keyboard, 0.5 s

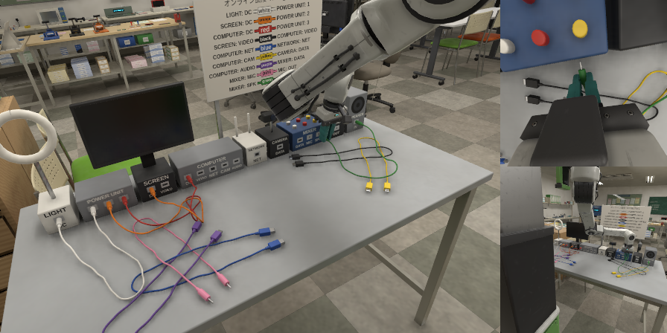R 231 522 1009, -11 98 19, 88 0 47, 12. Base. Camera 1371, -4 53 85, 100 7 0

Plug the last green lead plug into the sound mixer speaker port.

> d2 f1 w4 x12
